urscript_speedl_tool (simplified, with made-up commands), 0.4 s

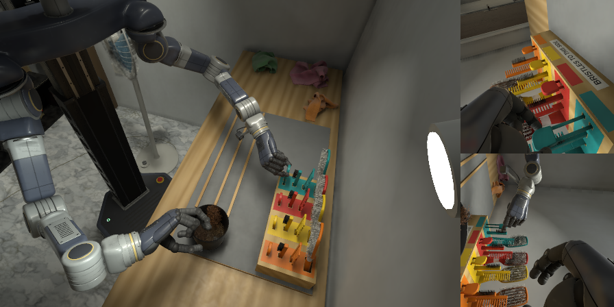R -45 598 236, 88 47 -10, 29 -35 89, 34, tips 15 22 124, 23 71 125, 6 71 125, -10 41 66, -21 39 60. L 213 697 507, 85 46 -27, 32 -1 95, 13, tips 15 -27 124, 15 -66 125, 7 -45 62, -10 -43 56, -22 -42 51. Base. Camera 850, 3 78 63, 100 -4 0

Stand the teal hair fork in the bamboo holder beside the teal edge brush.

right: speedl(in_tool([0.000, 0.000, 0.000, 0.00, 0.00, 0.00]), a=5)
right: rq_move(164)
right: set_thumb([0.000, 0.000, 0.000])
right: set_index([0.000, 0.000, 0.000])
right: set_middle([0.000, 0.000, 0.000])
right: set_ring([0.000, 0.000, 0.000])
right: set_little([0.000, 0.000, 0.000])
left: speedl(in_tool([0.021, -0.001, 0.012, 0.00, 0.00, 0.00]), a=5)
left: rq_move(255)
left: set_thumb([0.000, 0.000, 0.000])
left: set_index([0.000, 0.000, 0.000])
left: set_middle([0.000, 0.000, 0.000])
left: set_ring([0.000, 0.000, 0.000])
left: set_little([0.000, 0.000, 0.000])
set_base([0.000, 0.000, 0.000])
